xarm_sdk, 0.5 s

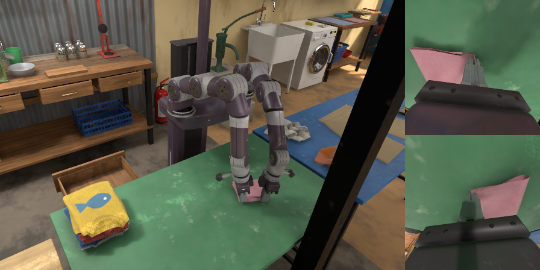R 461 -129 822, 7 20 -98, -86 50 5, 2. L 507 -49 818, -7 -6 -100, 86 -52 -3, 2. Base. Camera 1043 -835 1709, -66 52 -55, 59 81 6
right.set_servo_cartesian([460.5, -129.3, 822.3, 177.3, 12.1, -120.6])
right.set_gripper_position(20)
left.set_servo_cartesian([507.2, -48.6, 817.7, -178.5, 4.8, 59.1])
left.set_gripper_position(19)
base.move(0.0, 0.0, 0.0)

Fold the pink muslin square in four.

right.set_servo_cartesian([455.0, -128.6, 833.7, 177.8, 11.4, -120.6])
right.set_gripper_position(0)
left.set_servo_cartesian([501.6, -44.9, 830.2, -178.9, 5.0, 59.0])
left.set_gripper_position(0)
base.move(0.2, 0.0, 0.0)
